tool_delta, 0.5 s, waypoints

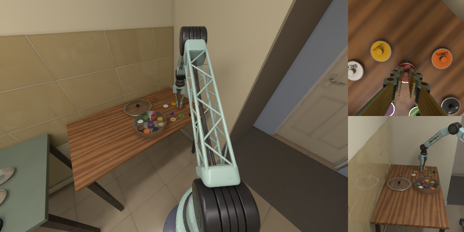R 57 733 1018, 0 100 0, 96 0 -30, 14. Base. Camera 769, 0 66 76, 100 0 0

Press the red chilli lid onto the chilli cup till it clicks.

R451463434500500501486 B500500500
